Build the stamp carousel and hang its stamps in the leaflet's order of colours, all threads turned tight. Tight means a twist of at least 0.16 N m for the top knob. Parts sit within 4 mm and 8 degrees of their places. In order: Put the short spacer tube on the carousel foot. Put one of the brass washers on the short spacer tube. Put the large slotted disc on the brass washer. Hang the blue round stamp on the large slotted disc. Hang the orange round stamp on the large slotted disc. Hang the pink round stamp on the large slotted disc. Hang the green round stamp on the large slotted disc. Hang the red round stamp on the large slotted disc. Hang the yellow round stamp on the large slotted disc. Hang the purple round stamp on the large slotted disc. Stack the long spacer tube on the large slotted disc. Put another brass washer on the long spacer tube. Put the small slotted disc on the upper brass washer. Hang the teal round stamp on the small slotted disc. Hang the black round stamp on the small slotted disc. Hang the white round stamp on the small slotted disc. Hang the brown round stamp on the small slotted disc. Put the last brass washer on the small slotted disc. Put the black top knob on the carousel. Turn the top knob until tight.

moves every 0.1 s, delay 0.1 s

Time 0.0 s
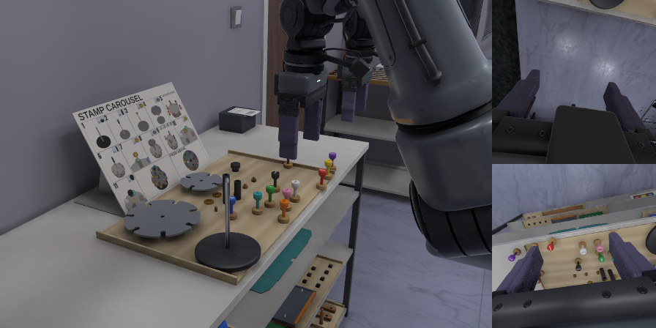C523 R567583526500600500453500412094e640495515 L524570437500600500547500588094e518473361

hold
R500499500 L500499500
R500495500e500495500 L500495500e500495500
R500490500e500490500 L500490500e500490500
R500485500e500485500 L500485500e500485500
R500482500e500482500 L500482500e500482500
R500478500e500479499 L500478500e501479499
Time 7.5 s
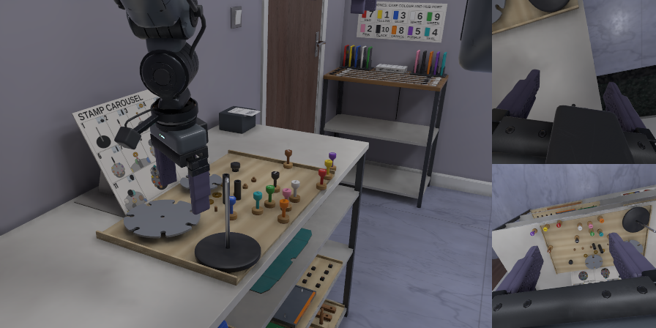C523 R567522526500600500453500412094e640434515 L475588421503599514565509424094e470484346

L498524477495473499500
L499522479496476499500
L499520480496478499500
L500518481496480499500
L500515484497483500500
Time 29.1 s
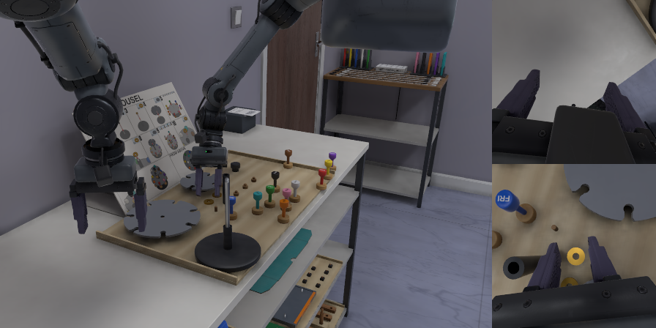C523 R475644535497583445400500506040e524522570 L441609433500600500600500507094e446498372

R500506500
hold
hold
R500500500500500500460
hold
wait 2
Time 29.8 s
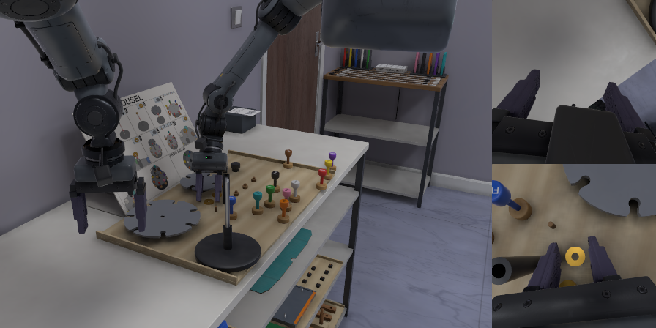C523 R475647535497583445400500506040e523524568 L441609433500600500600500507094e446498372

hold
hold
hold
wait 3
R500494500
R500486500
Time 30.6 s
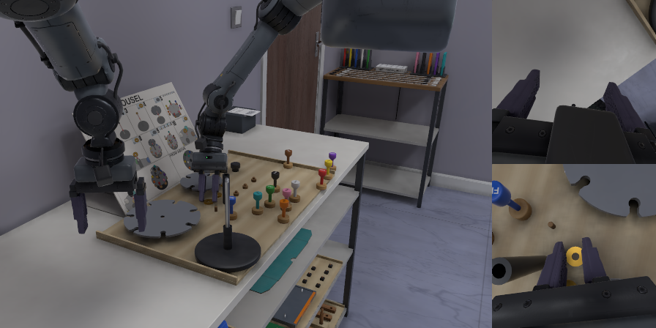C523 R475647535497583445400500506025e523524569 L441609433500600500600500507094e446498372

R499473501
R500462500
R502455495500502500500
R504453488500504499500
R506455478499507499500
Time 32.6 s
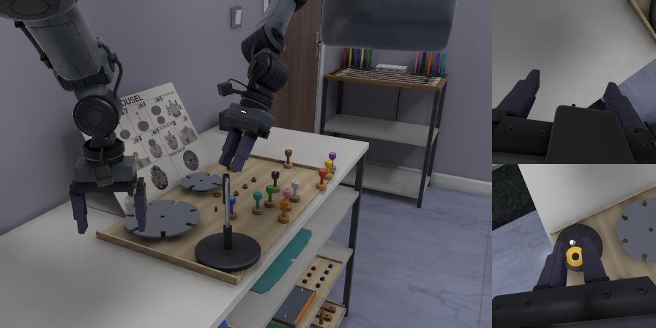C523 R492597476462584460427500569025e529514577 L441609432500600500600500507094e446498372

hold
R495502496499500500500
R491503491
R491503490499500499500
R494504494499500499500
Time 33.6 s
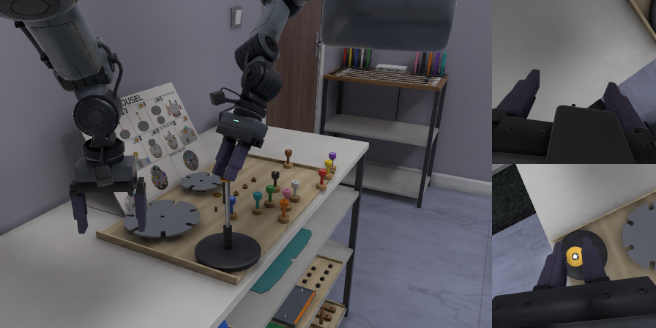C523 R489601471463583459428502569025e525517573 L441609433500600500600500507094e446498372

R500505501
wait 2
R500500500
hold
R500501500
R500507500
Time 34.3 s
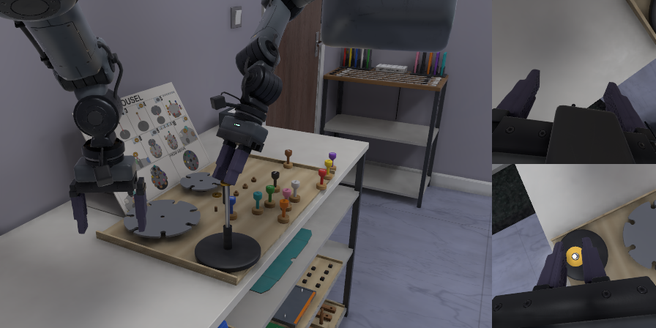C523 R489602471463583459428502569025e525518573 L441609433500600500600500507094e446498372

R500514500
R500525500e501511496
R500533500
R500537500
R500536500
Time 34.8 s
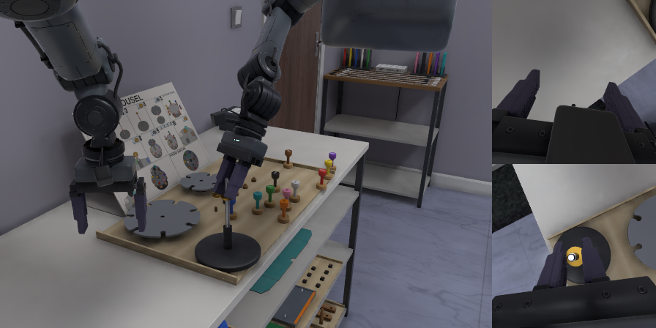C523 R489615471463583459428502569025e526525570 L441609433500600500600500507094e446498372

R500530500
R500522500
R500514501
R500509500
hold
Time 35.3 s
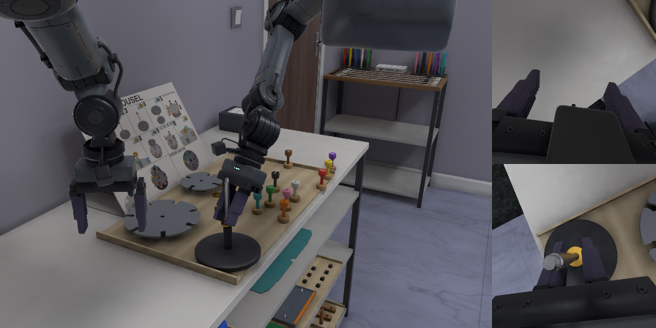C523 R489628471463583459428502569025e527531567 L441609433500600500600500507094e446498372

R500501500
hold
hold
R500500500
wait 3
R500500500500500500520
hold
hold
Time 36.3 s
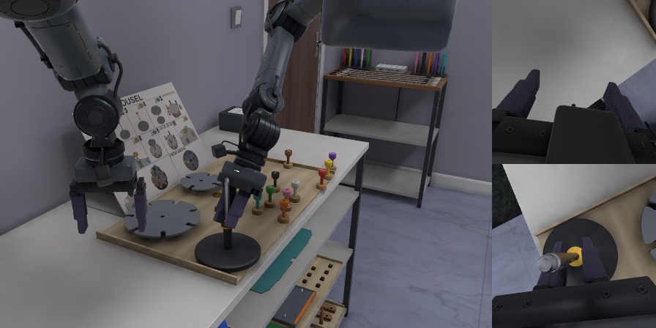C523 R489628471463583459428502569025e527531567 L441609433500600500600500507094e446498372

hold
hold
hold
R501499501 L500500502500500500488
R505498505 L501500508
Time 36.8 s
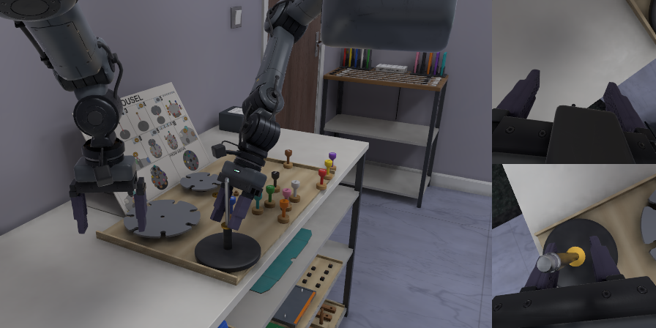C523 R489628471463583459428502569045e527531567 L441609433500600500600500507094e446498372

R511495511501500499500 L503500517500501500500
R518491519503502497500 L506500530500502500500
R521488522506504494500 L507501540500503500500
R521488521511506488500 L507502546500503500500
R518487519515507484500 L506504545500503500500e499504545
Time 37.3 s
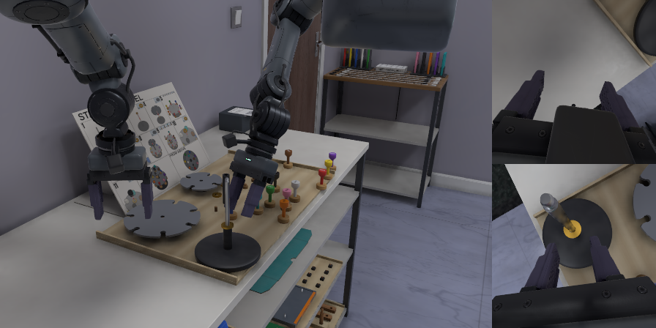C523 R499623481470590469432503573045e530526572 L444609450501600500600499503082e444501388

R517486520516509482500 L505508543
R517485522517511481537e461490475 L506512540500502501500
R508486525515516482500e465488477 L508519539500503500500
R494489527511524485500 L506527540500503500500
R483494527506531490500 L505533536
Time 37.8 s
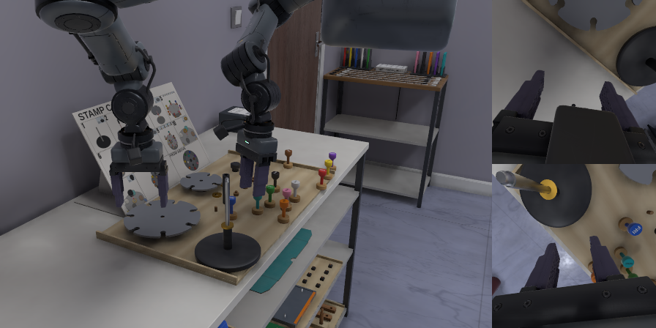C523 R503616493496600497455501590047e515520564 L446618473501600499600499499082e448508412

R475497525502533495500 L505535527501501501500
R470500523501534498500 L503530514
R468500522501534500500 L501521506
R467500522500534500500 L499512501500501500500
R468500523500534500500
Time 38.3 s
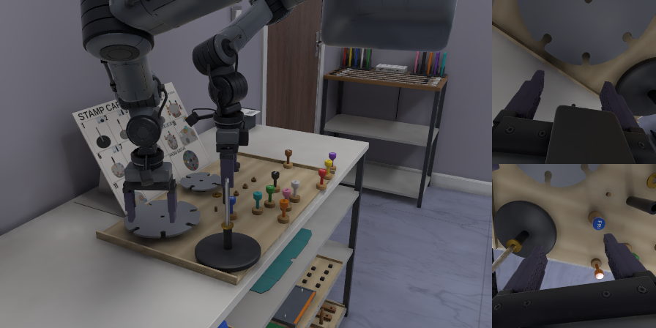C523 R489615505500600500512500599082e517519566 L448632480500600500600500498082e454517422

R469500523500533500500
R469501522500533501500
R469503522500533500500
R469505523500533500500
R468508522501533500500e493502493
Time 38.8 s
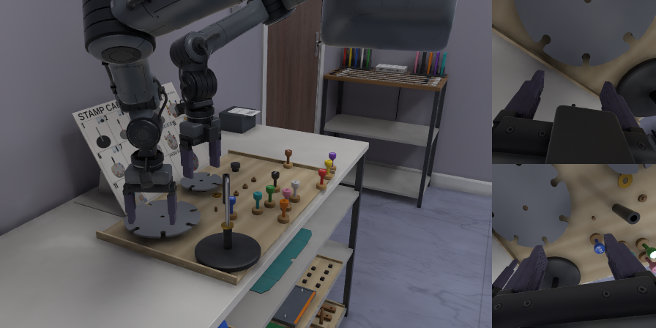C523 R472616517501600499569500572082e518519567 L448632481500600500600500497082e455518422

R469511522501534500500e492503491
R468513522500534501500
R469515523500533501500
R473518520500529500500
R478521516500523500500
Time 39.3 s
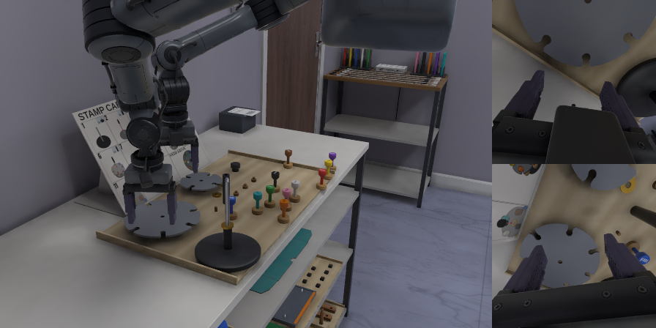C523 R455624530500600499599500516082e514522562 L448632481500600500600500497082e455518422

R486520510501515500500
R494517505501507500500
R497511501
R500505500500500501500
hold
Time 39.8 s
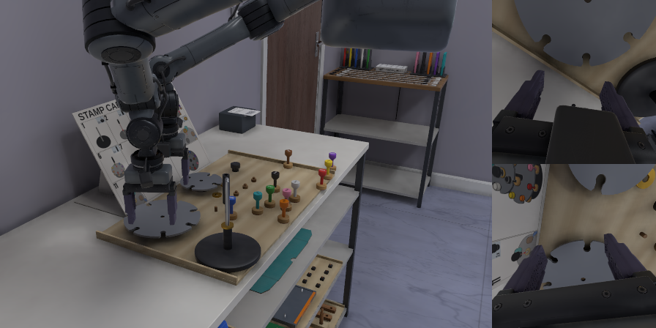C523 R449632533501600500600499497082e510527554 L448632481500600500600500497082e455518422

hold
L499501500
R500505500 L499505499
R500511500 L500511499
R500520499 L501520499
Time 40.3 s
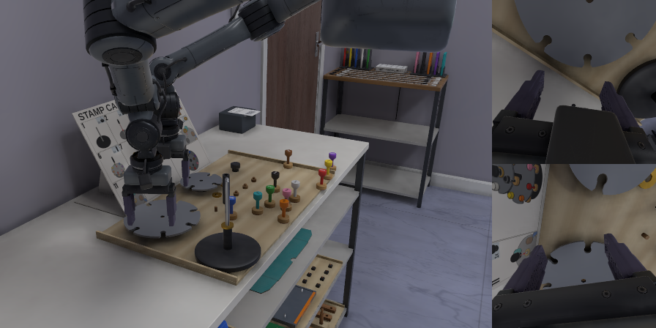C523 R449634533500600500600500497082e510527554 L447634480500600500600500497082e455519422

R500525499 L500526499
R500524499 L500524500
R500518499 L500518501
R499510498 L500511503
R500504496 L500504504
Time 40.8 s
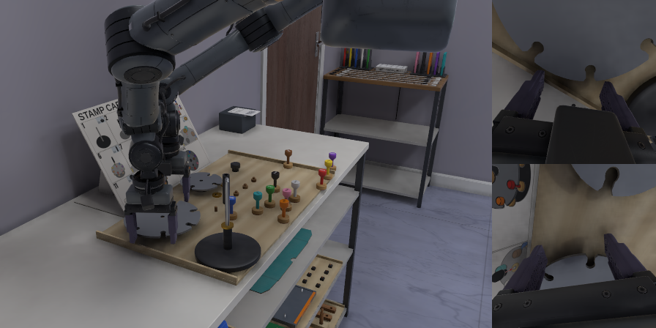C523 R449645533500600500600500497082e509533546 L447645480500600500600500497082e461526426

R500501495 L500501505
R499500496 L500500505
R499500495 L500500505
R499500493 L501500506
L501500507
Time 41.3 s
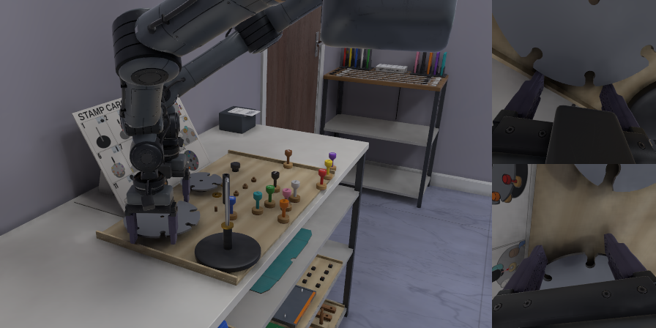C523 R449646532500600501600500497082e508533544 L447646482500600499600500497082e463528429

hold
hold
R500495493 L501495506
R500489493 L501489506
R498482493 L500481507e489485496
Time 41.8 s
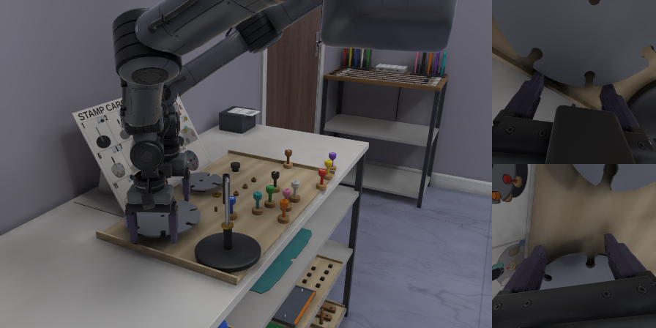C523 R450644532500600501600500497082e508533545 L448645482500600498600500497082e463527429

R498478493 L500476507502499500500
R499471493 L500470507
R500466492 L501465506
R502464490 L503462504
R505464488e504484517 L507463501
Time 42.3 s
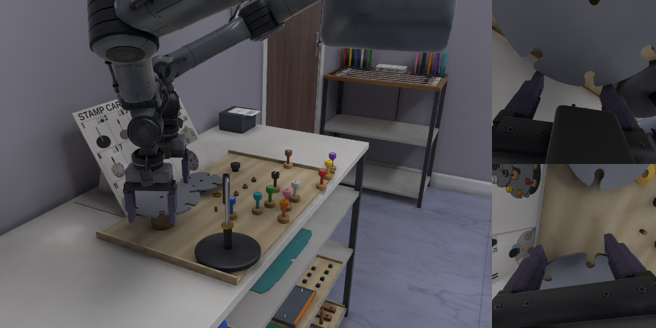C523 R450630532500600502600500497082e510528553 L448630482500600498600500497082e456518424

R510466484 L512465498
R513468482 L514467496e488479484
R515469481e503484514 L516468494
R515469480e499476513 L517468494
R516469480e499474512 L517468493
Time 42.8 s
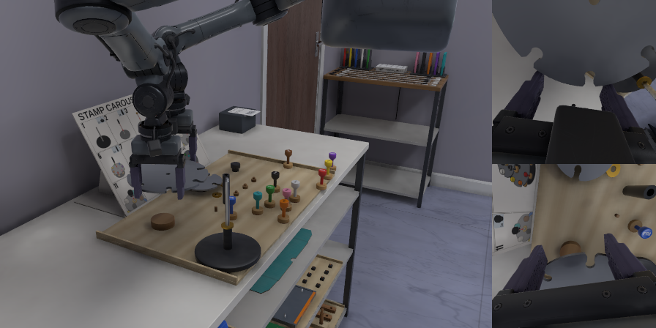C523 R456612526500600502600500497082e513519562 L455613476500600498600500497082e449507415

R517471479e498472510 L518469493
R519473478e497471508 L520472491
R521476476e496472505 L522475490
R523480474e495474502 L524479488
R526485472e495478500 L526484486e497487490
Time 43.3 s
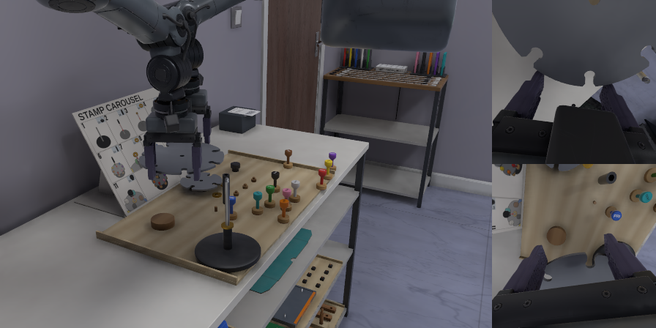C523 R468597517500600502600500497082e511501568 L466598467500600498600500497082e445499406

R527490471e495484498 L528489485e497484493
R528494471e493487495 L529493484e498490493
R528497470e493493494 L529497484
R528499470 L529499484
R527502471 L528501485
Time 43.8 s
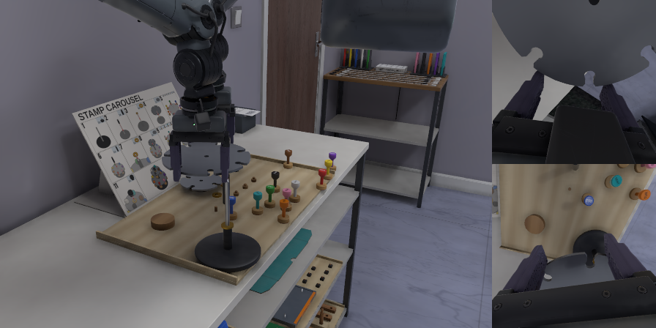C523 R483595505500600502600500497082e508496565 L482595455500600498600500497082e444496402

R525505473 L526504486
R517507479 L518507492
R510508485 L510507498
R504505490 L504504503
hold
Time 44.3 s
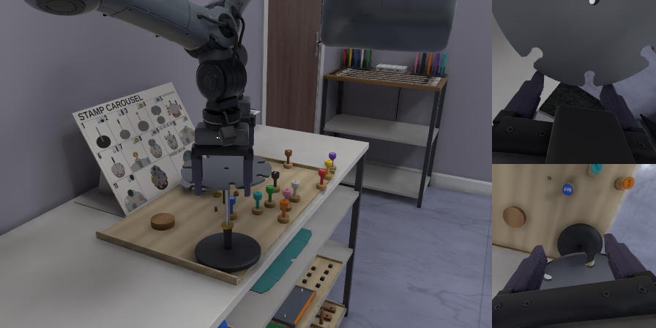C523 R492598498500600502600500497082e506500563 L490599448500600498600500497082e444500401

hold
hold
R500502493 L500501507
R500504493 L501504507
R500505493 L501505507
R499505493 L500505507
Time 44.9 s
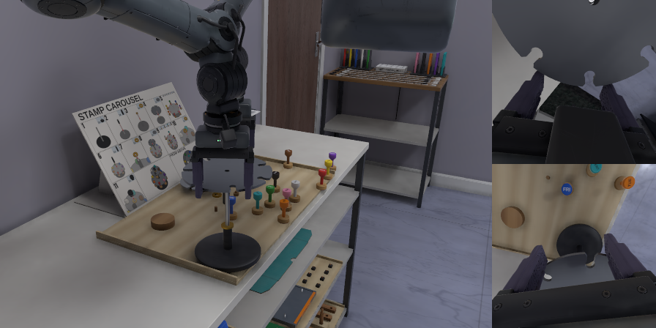C523 R492600498500600502600500497082e506501562 L490600448500600498600500497082e445501401

R499506493 L500505507
R499506493 L500506507
R500506493 L500505507
R500505493 L500504507
R499504493 L500504507
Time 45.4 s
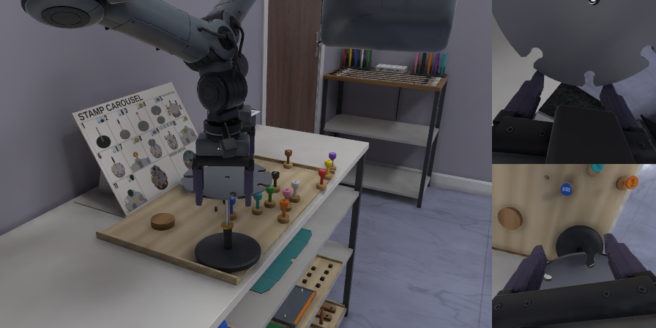C523 R492604498500600502600500497082e506504562 L490604448500600498600500497082e445504401

R499504493 L500503507
L501501506
R500500493
L500499507
hold
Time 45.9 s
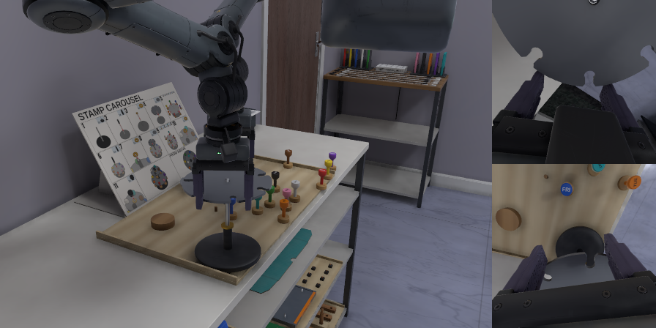C523 R492605498500600502600500497082e506505562 L490606448500600498600500497082e445505401

R500500493 L500499507
R500504493 L500503506
R500509493 L500509506
R500517493e499509496 L500517506e503509500
R500524493 L501523507e504513502
R500527493 L501526507e505517501
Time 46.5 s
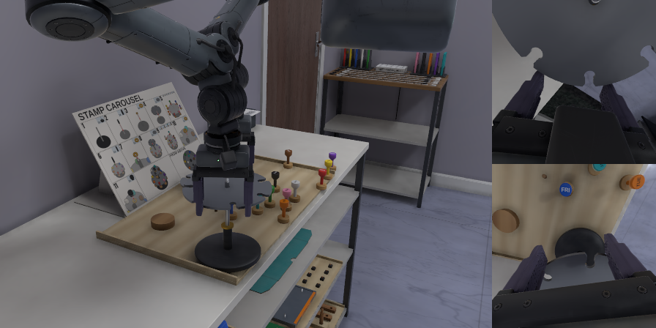C523 R492612498500600502600500497082e506509560 L490612448500600498600500497082e446509401

R500528493 L500527507e505518500
R500528493 L500527507e505517500
R500526493 L500526506e506516501
R499520493 L500520506
R500514493 L500513507
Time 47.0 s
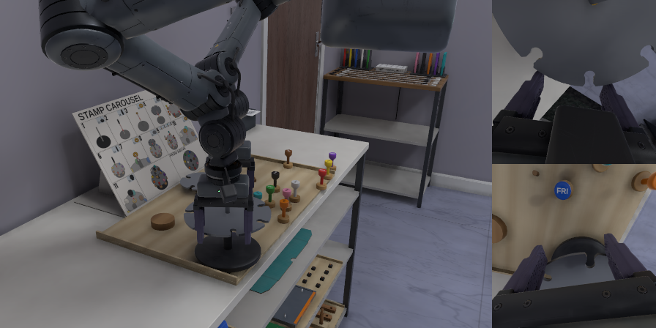C523 R492627498500600501600500497082e507517557 L490627448500600498600500497082e449518402

R500509493 L500508507
R500506494 L501505506
R499503496 L500502504
R500500498 L500500501
R500499502 L500500497
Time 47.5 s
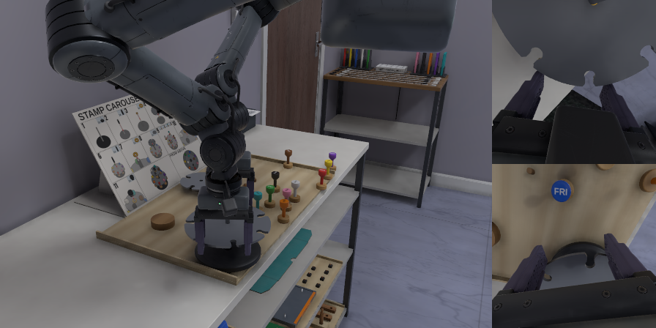C523 R492631498500600501600500497082e508519557 L490631448500600498600500497082e450520402

R500499506 L500499494
R500500506 L500499495
L500500498
hold
hold
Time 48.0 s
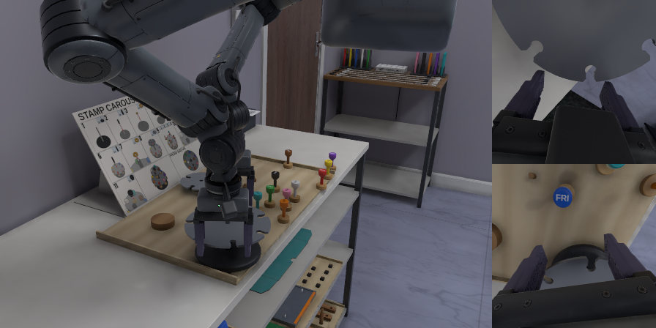C523 R492631500500600500600500497082e509518559 L490631446500600500600500498082e450520399

R500495503 L500495497
R500491507500499500460 L500489493
R500490510500497500460 L498480493
R500492511500494500460 L496473494e493480494
R500496512500490500500 L485472494500499500500
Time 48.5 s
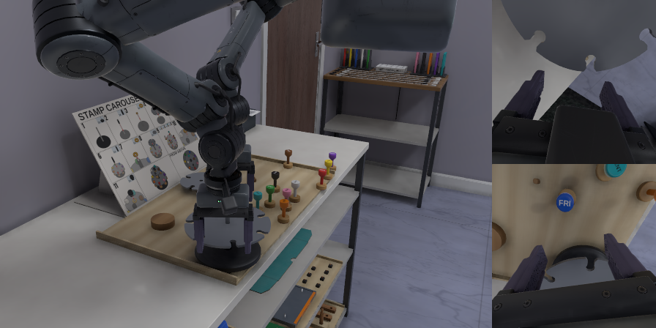C523 R492628502500600500600500499082e511516562 L490626444500600500600500498082e448517396

R499499512500486500472 L474476493
R499500513500484500500 L464478491500498500500
R500500515501483500500e501490505 L458478491500497500500
R500500515500483500500e500489504 L454483491500497500500
R499501514500483500500e502492505 L452488490499497500500
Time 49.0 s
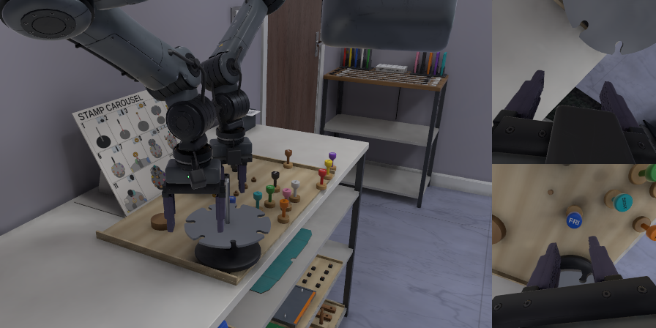C523 R492627510500600500597500525042e512511565 L475612440500600500600500501082e445503385

R500502513500485500500e507499507 L452493490499497500500
R500503511500487500500e510505507 L452497490500497501500
R500504507500491500500e508506505 L456500490
R501504504500496500500 L461500491500498500500
L472500494500498500500
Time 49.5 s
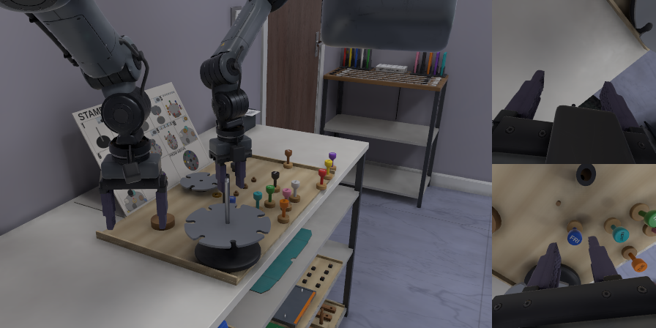C523 R492628516500600500587500550041e516511569 L447608434500600500600500506082e445496374

R500501500 L483500497
L492500499
R500500500
L500500500
R500500500500499500500
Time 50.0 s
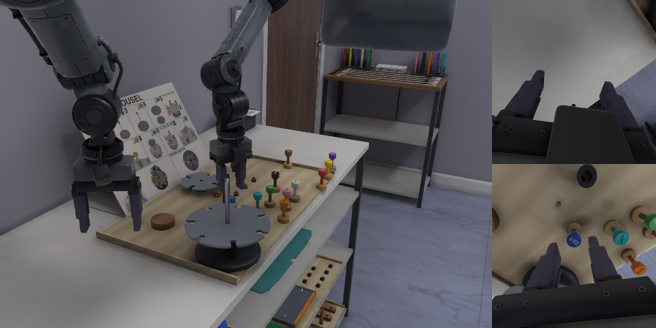C523 R492629516500600500587500550041e516511569 L440608433500600500600500507082e445495373

hold
hold
R500504500
R500509500
R500514500
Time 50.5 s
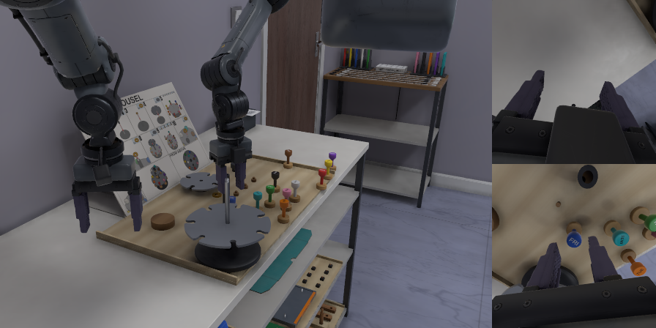C523 R492630516500600500586500551041e516512568 L440608433500600500600500507082e445495373

R500518500
R500516500
R500511500
R500505500
hold
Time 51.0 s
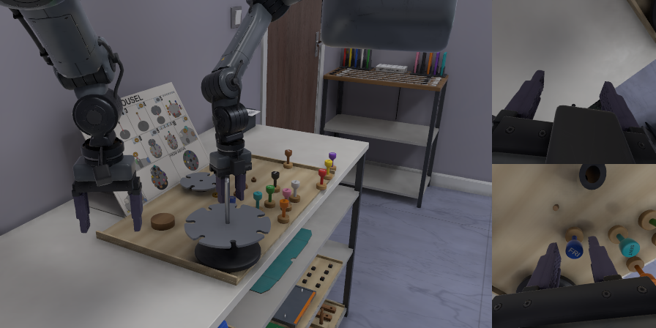C523 R492637516500600500586500551041e515516566 L440608432500600500600500507082e445495373

hold
R500500500500500500460
hold
hold
hold
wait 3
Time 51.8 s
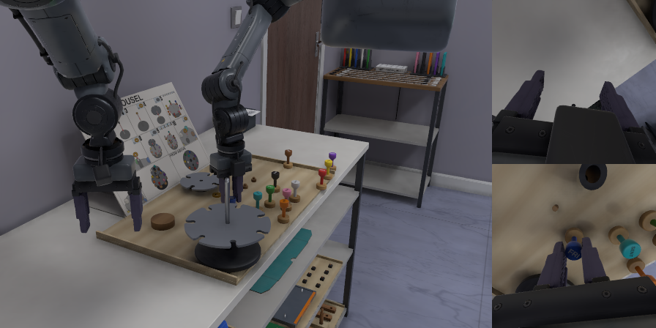C523 R492637516500600500586500551023e515517566 L440608432500600500600500507082e445495373

hold
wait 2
R500495500
R500487500
R499476500
R498467498e497480505
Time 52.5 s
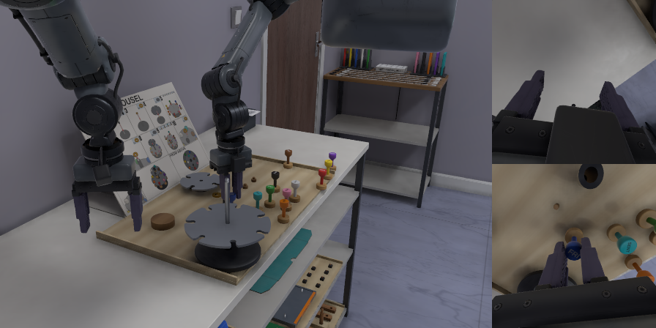C523 R492633516500600500586500551022e516515567 L440608432500600500600500507082e445495373

R492463492e492478501
R485464485e487482494
R482469481e483485488
R481476480
R479491478
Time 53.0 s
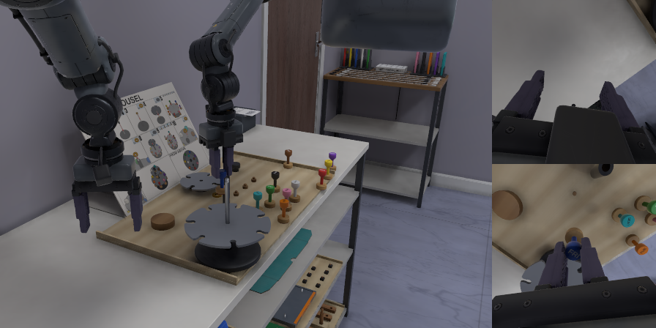C523 R485615509500600500586500551022e511505567 L440608432500600500600500507082e445495373

R477506475
R478517475
R481522480
R489520489
R496514496
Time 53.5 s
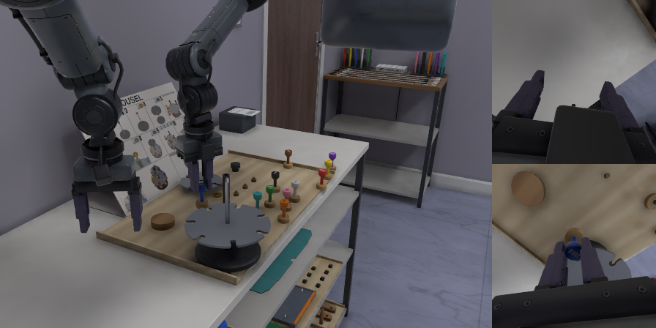C523 R474622497501600500586500551022e501511552 L440608432500600500600500507082e445495373

R499507499
hold
hold
R500500501
hold
hold
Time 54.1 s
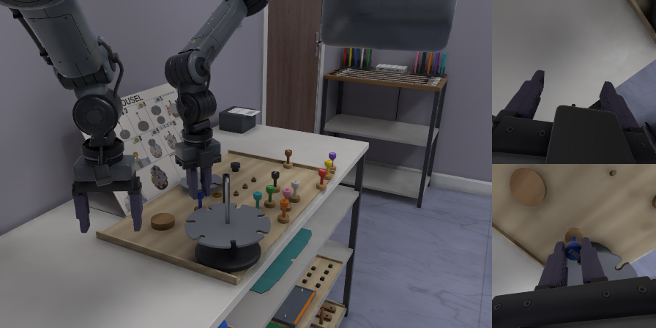C523 R474624497500600500586500551022e501512552 L440608432500600500600500507082e445495373

R503500496
R506500492
R508500489
R508500489
R508500488
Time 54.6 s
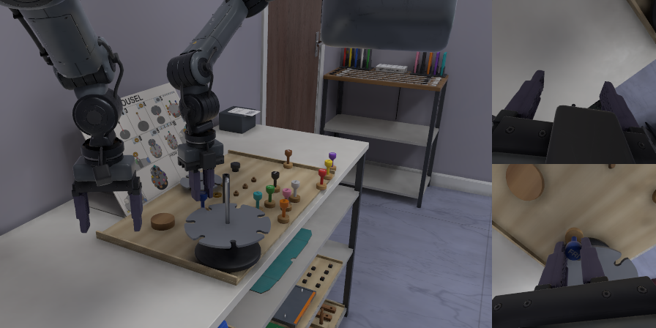C523 R476624494500600500586500551022e501513550 L440608432500600500600500507082e445495373

R507500488e495500492
R506503491
R503505496
R502506499
R501506500
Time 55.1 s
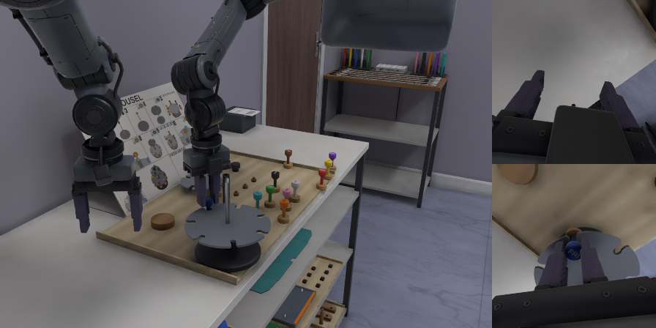C523 R479625489500600500586500551022e499514548 L440608432500600500600500507082e445495373

R500504500
hold
hold
R500500500500500500519
hold
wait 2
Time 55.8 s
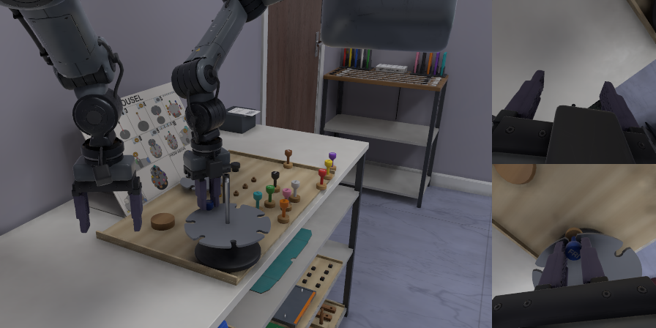C523 R479626489500600500586500551022e500515547 L440608432500600500600500507082e445495373

hold
hold
R500499500
R500494500
R500488500
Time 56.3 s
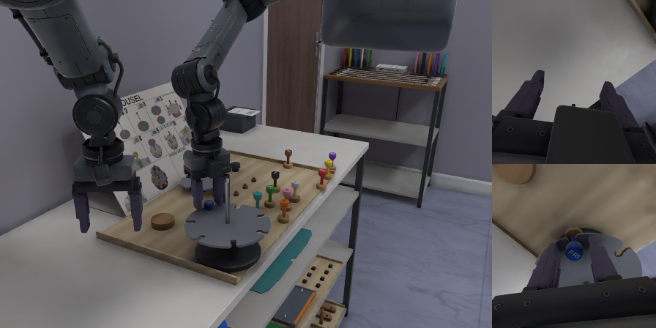C523 R479626489500600500586500551041e500515547 L440608432500600500600500507082e445495373

R502484501
R505483502
R515486507
R527491513
R538496519
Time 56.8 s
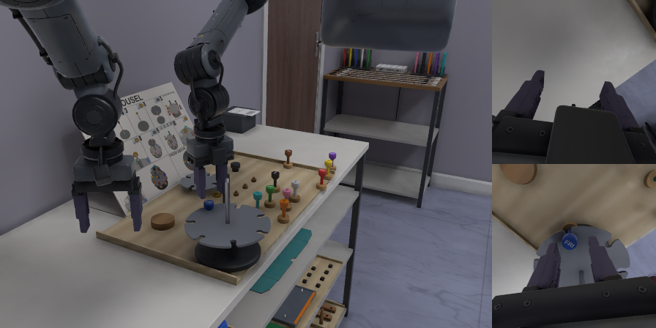C523 R484618491500600500586500551041e502510554 L440608432500600500600500507082e445495373

R544499522
R547500523e523498527
R548502523500501500500
R547507523
R545513521e536512525
